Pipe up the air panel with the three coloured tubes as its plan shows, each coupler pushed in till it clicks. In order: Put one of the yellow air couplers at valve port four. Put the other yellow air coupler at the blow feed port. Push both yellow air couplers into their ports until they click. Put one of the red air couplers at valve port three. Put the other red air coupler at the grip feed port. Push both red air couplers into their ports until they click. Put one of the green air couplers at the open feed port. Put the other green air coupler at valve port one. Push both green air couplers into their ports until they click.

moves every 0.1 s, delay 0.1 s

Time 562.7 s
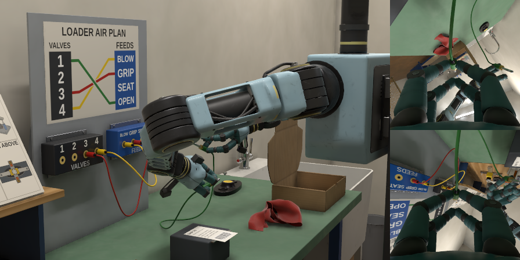C509 R505576668413532462547528416007t518491630i519514630m481505630r481495630e625534703 L505594628548540578443446562006t519508629i519485630m481496630r481505630e486542516

R489494510496515503500t500509496i500484493m500486493r500514493 L478487498505476493500t500484492i501527486m500524484r500476485
R489494510496515502500t500512495i500480491m500483490r500517490 L477488498504477493500i501527486
R489495510496515502500t500514493i500477488m500479487r500521487 L477488497504477493500t500486494i501524489m500521487r500479488
R490495510496515501500i500478489m500480488r500520488 L476488496503477493500t500488495i501520491m500518490r500482490
R490496510496515500500i500477489m500479488r500521488 L476489495503476493500t500489495i501518492m500516491r500484491
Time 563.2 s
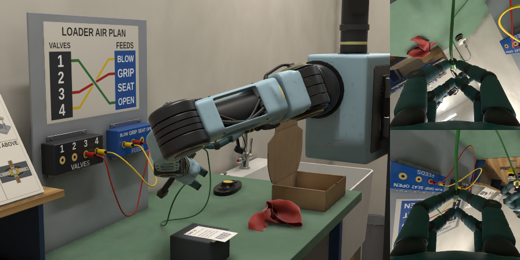C509 R500574673406527479528524407007t518491630i519514630m481505630r481495630e623536703 L494589628523531592421451536007t519508630i519485630m481496630r481506630e490543507

R490496510496515499500i500478489m500480488r500520488 L475489495502476492500t500486494i501522490m500520489r500481489
R490497511496515499500t500511495i500482492m500484491r500516491 L475490494502476492500t500484492i501525487m500523485r500477486
R491497511496515498500t500513494i500479490m500481489r500519489 L475490493502476492500t500482490i501529485m500526482r500474483
R491498511496515497500t500509496i500484493m500486493r500514493 L475491492501476492500i501528485m500525483
R491498511496515497500t500511495i500482492m500484491r500516491 L475490492501477491500i501529484m500526482
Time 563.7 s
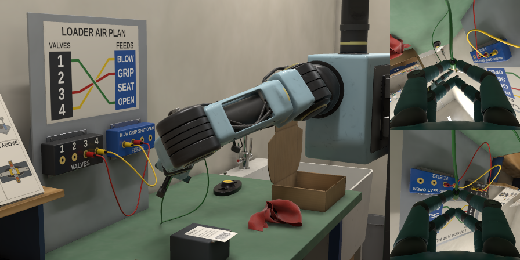C509 R496573678404528498508518402007t518491630i519514630m481505630r481495630e619536703 L483585626494528596409460506007t519508630i519485630m481496630r481506630e495546501

R491499510496514496500t500513494i500478490m500481489r500519489 L474490491500477491500t500480489i501532482m500529480r500471480
R492499510496514495500t500510496i500484493m500486492r500514492 L474491490500477491500t500481490i501531483m500528481r500472481
R492499510495514495500 L474492490499477490500t500483491i502528485m500525483r500475484
R492500510495514494500t500511495i500482492m500484491r500516491 L474493489499477490500t500486493i502524488m500522487r500478487
R492500510495513494500t500511495i500483492m500485492r500515492 L474493488499477490500t500490495i502518492m500516491r500484491
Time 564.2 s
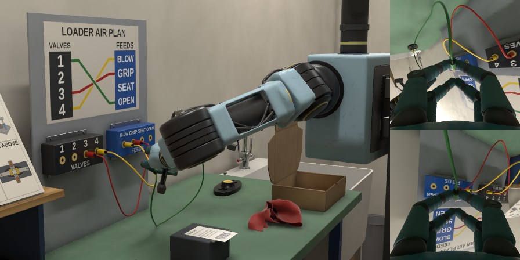C509 R492573683407534515489511401007t518490630i519514631m481506630r481495630e612534703 L471582622467531589407472476006t519508630i519485630m481496630r481506630e496546499

R492501510495513493500t500512494i500480491m500482490r500518490 L474493488498478490500t500487494i502522490m500519489r500481489
R492501510495512492500t500510496i500484493m500486493r500514493 L474494487497478489500t500484492i502525487m500523485r500477486
R492501510494512491500t500512494i500480490m500482490r500517490 L474494487497478488500t500482490i502529484m500526482r500474483
R492502509494511491500t500512495i500481491m500483491r500517491 L474495486497478488500t500480489i502532482m500529480r500471480
R492502509494511491500t500511495i500482492m500484491r500516491 L474495485496479488500t500478487i502534479m500531476r500469477
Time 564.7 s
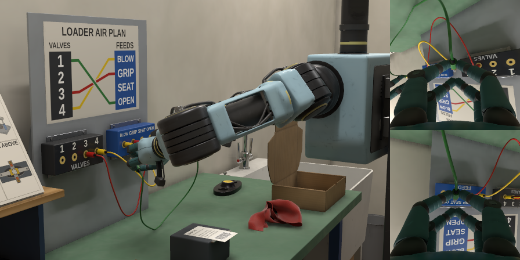C509 R488574687415545527472506404007t518490630i519514630m481505630r481495630e604531702 L459579617447541574416485448006t519508630i519485630m481496630r481506630e495545500

R492503509494510490500i500483493m500485492r500515492 L474495485495479487500i502534479
R491502509494510490500t500512494i500480491m500482490r500517490 L473495485495480487500i502534479
R491503509494509489500t500515493i500477488m500479487r500521487 L472496485495480486500i502534479
R490503509493509489500t500517492i500473486m500476485r500524485 L471496485494481486500i502534479
R490503509493508489500t500519490i500470483m500473482r500527482 L469496486494481485500i502534479
